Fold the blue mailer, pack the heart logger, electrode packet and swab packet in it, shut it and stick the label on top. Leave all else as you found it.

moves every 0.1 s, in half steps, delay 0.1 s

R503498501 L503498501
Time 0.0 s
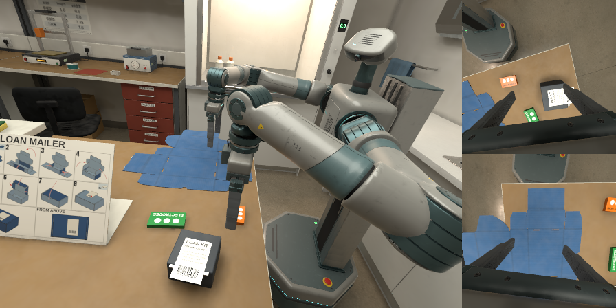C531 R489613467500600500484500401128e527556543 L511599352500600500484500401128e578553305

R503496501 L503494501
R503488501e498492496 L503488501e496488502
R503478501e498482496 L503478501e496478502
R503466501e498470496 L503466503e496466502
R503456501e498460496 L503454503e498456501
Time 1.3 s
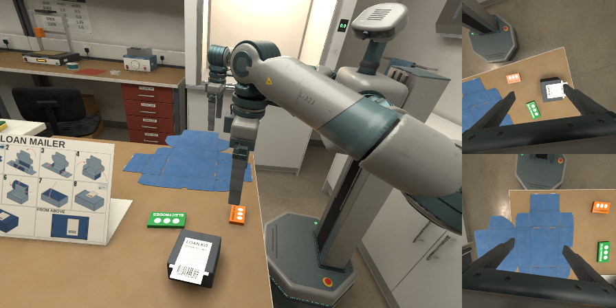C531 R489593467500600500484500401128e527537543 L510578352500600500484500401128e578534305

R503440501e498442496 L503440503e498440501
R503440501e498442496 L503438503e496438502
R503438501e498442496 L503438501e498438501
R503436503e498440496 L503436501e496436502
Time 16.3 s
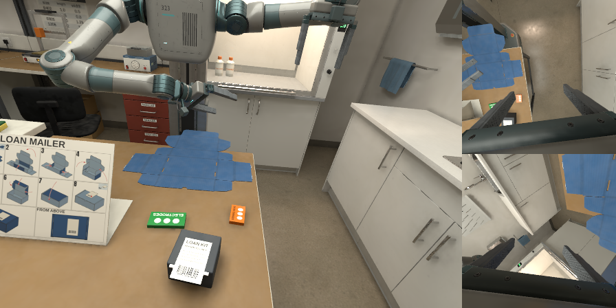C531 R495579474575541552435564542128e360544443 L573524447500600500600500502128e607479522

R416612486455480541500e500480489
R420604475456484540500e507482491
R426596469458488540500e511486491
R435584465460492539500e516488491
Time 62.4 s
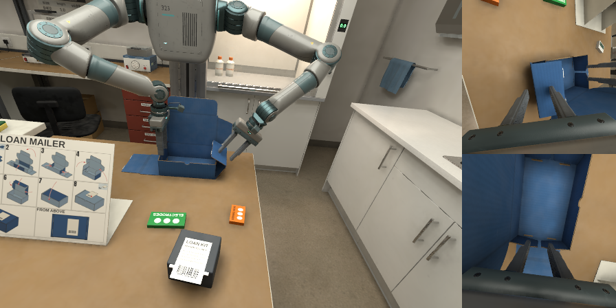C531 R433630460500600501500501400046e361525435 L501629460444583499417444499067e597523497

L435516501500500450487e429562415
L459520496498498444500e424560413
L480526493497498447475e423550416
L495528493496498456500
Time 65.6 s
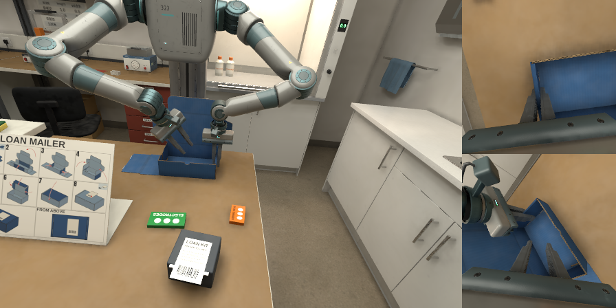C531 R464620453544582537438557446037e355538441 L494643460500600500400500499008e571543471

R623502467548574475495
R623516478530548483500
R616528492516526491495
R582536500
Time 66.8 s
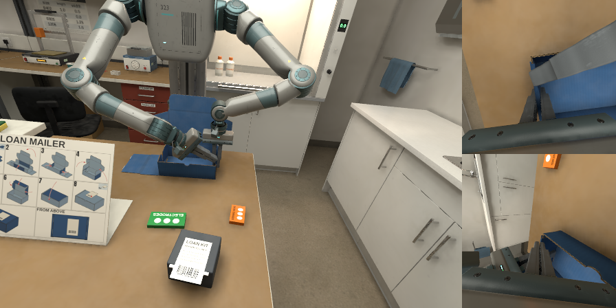C531 R493626447574559531438578499002e368560452 L494644460500600499400500499009e571543471

hold
R501548502
hold
hold
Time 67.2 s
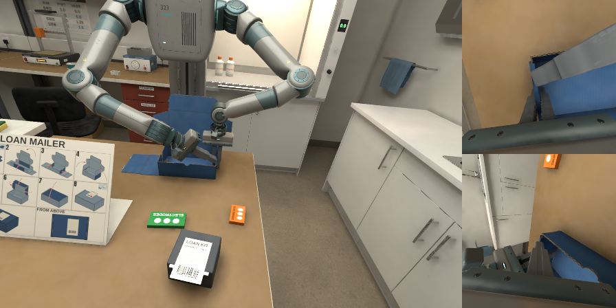C531 R493627447576557532440580499000e367562453 L494646460500600499400500498009e570544471

L499506503503502501510
L499492503503502501505
L499488503
R494540502
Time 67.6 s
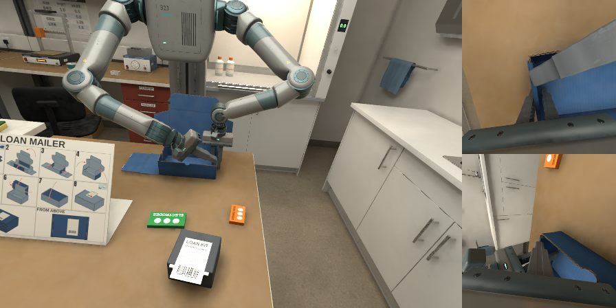C531 R493627447576557532441580499000e367562453 L494647460500600500400500499014e570545471

R497506503 L497488499500500500500
R492466506 L498492501500500500495
R455444502e452436464 L500496500
R409432500498500510500 L501496502499500498497
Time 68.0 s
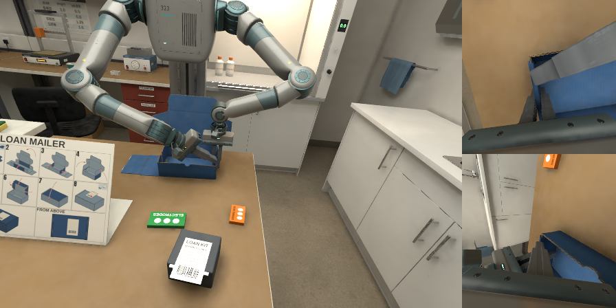C531 R493625447574560532437578499000e365558450 L494645460500600500400500499009e571544471

R362456487489506526500
R340484472481510547500 L498496501
R335504455473516564500 L512498477
R332514448470518573500 L531500450
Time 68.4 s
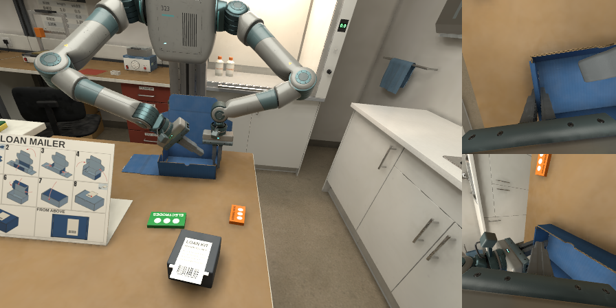C531 R475619444567569526428570498000e352545445 L494645460501600500400501499008e571544471

R327518446470518573500 L546500430e517464493
R323522452472516573500 L552500423
R320534470477512562500 L551498422
R324544490483508551500e462472508 L547498426
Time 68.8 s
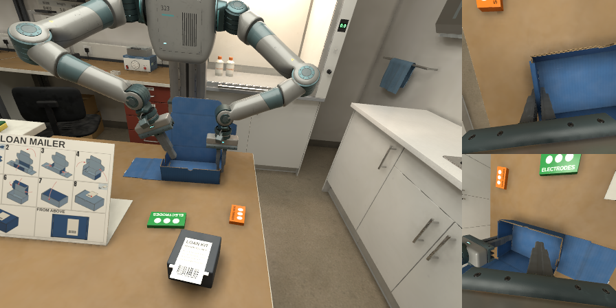C531 R448622436536593508407536497000e346526440 L500645450500600500400500499008e573539470

R330556509491504541500e450490519 L532498447
R335562520496502532500e444500526 L516498471
R341566529499500529500e440508532
R349564529499500524500e443514535
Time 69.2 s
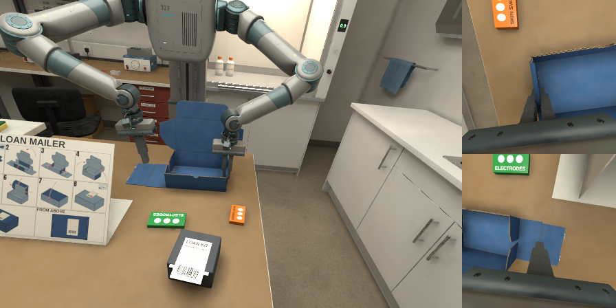C531 R420630435512599500401512499000e337523442 L506645440500600500400500499008e574536470

R392544522499500518500e461510525
R441524514
R479508507
hold
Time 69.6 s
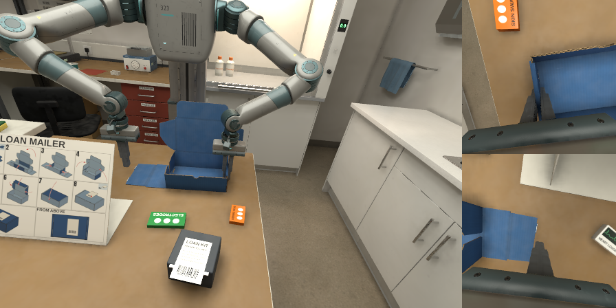C531 R400638439501600499400501499000e329524447 L506645440501600500400501499008e574536470

hold
hold
R501524502 L500506500
R503546501 L499514498
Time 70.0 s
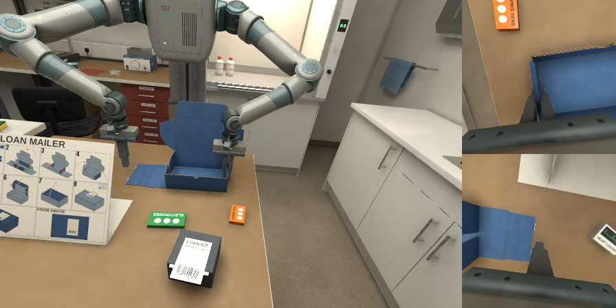C531 R400638439500600499400500499000e329524447 L506645440500600500400500499008e574536470

R504560500 L499514498
R508556499
R515538500e528526495
R523520499
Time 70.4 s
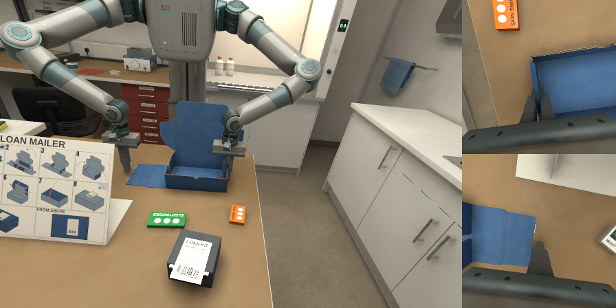C531 R401647439500600500400500499000e333531448 L506645440500600500400500499008e574536470

R522506500500500500500
R518502501
R513496501
R513488501
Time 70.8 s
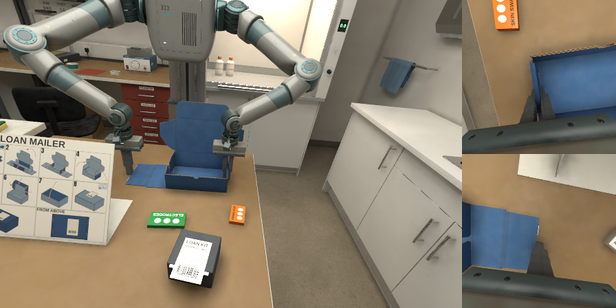C531 R403648439499600500400499499000e335531446 L506645440500600500400500499008e574536469

R515476500
R518462501
R522452501
R529448501
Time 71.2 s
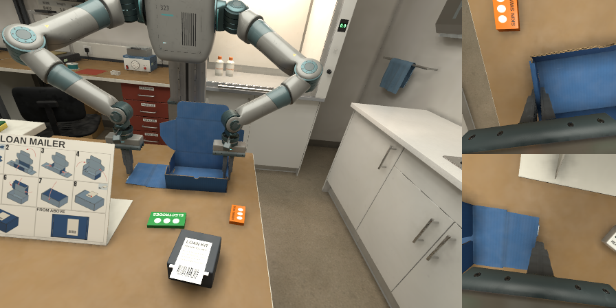C531 R403646439498600500400498499000e335530446 L506645440501600500400501499009e574536470

R535448500501500493500e502472488
R542452502501500487500e495474493
R548462501500500474500
R555472502501500461500
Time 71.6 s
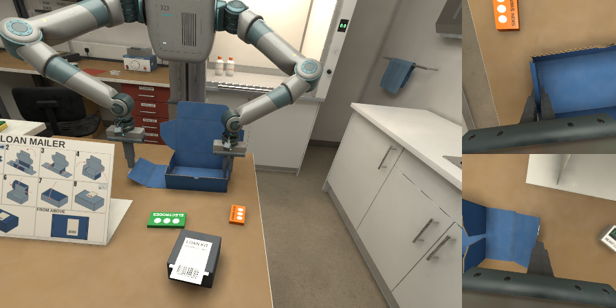C531 R406638439500600500400500499000e335526444 L507645440500600500400500499008e574536470

R560482503500500448500
R566486502499500442500
R559474501499500451500e448512537
R559458501500500463500e475500517 L498512501
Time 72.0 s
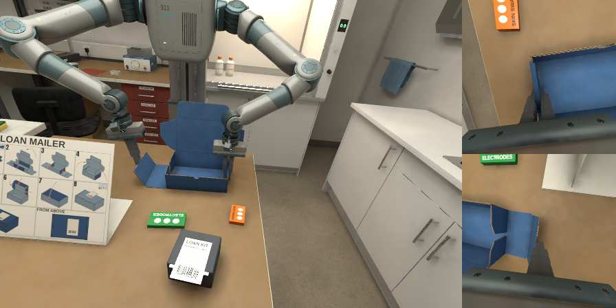C531 R415634439524597501403524499000e327526450 L507645440500600500400500499008e574536470

R565450500499500477500e502490495
R568452501500500485500e518494486
R553466501499500487500
R535480500500500485500
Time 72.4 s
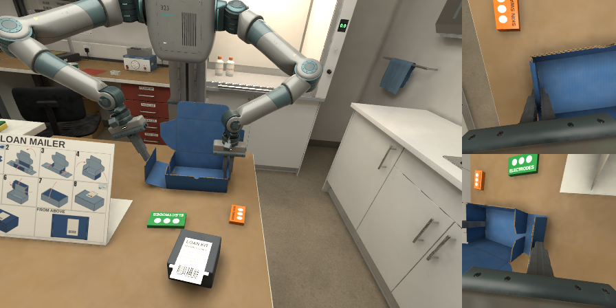C531 R425627439539592500408539499000e324526451 L507645440500600500400500499008e574536470

R529500501500500478500
R537514500500500474540
R550524500501500471540
R561528500501500476540
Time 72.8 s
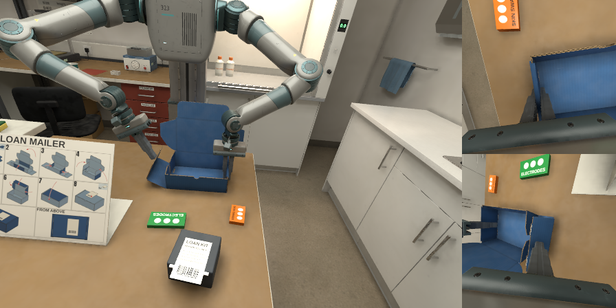C531 R432626439551586500414551499000e324530453 L507645440500600500400500499008e574536470

R575522503499500494540e557538480
R586514502500500515540
R581512502500500537540
R571522502500500550526
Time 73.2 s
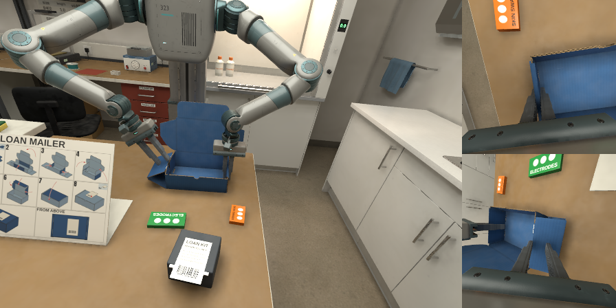C531 R441629439554584500416554499041e330534451 L507645440501600500400501499008e574536470

R554538503500500552500
R538548503499500544478e635508455
R525556502499498533500
R519560503499498524474
